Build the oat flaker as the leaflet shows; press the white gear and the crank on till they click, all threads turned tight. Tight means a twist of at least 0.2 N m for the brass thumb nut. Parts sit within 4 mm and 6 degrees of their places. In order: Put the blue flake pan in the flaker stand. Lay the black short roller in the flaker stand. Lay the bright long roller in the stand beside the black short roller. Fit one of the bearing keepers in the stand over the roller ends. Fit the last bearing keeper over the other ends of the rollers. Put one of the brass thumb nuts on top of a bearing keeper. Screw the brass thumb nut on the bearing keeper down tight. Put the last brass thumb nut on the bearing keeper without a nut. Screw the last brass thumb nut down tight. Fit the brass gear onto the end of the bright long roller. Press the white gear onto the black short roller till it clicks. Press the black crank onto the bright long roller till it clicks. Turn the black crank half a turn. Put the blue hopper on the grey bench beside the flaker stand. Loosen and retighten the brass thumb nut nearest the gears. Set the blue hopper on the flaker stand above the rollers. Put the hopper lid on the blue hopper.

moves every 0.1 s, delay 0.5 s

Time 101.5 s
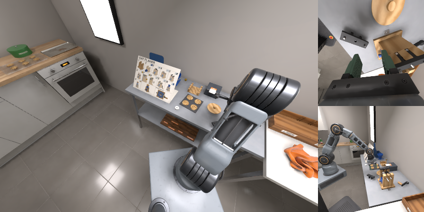C552 R617651353524597508547481586052e564548300 E493552

R492503497497491498500
hold
hold
hold
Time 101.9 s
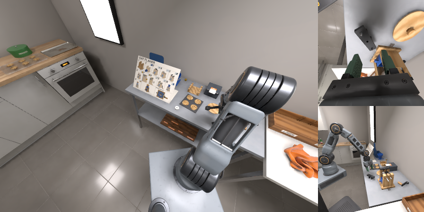C552 R607656348532595505497495600052e559546300 E493552

R506515500500498500500
R511528500500497500500
R512530501499498501500
R510525501500499501500
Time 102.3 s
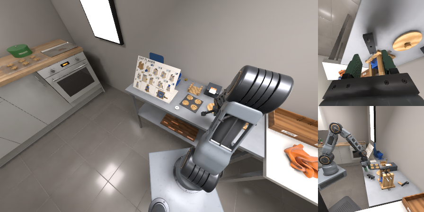C552 R604658347534594506484500599052e558545300 E493552

R507521501500499500500
R506517501
R504510501
R501503500
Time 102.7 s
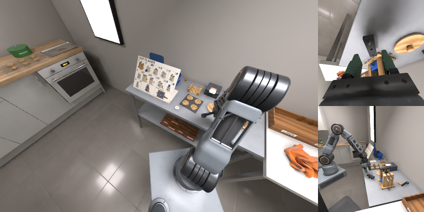C552 R606665347533594506482500598052e564550305 E493552

hold
hold
R500500500500500500460
R500500500500500500460
